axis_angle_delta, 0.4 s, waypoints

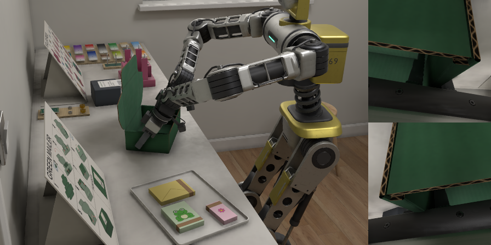R 497 -138 22, 50 -19 -85, 27 96 -5, 13. L 558 76 28, 53 -13 -84, 29 96 3, 18. Base. Camera 553 1552 792, -9 -90 -42, -100 9 1

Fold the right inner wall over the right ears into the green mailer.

right position: 0.0 -0.1 -2.0; rotation: -0.89 -0.45 0.08 1.3; gripper: 2.8
left position: 0.2 0.0 -0.2; rotation: 0.23 0.97 0.00 0.2; gripper: 1.7
base: 0.0 0.0 0.0
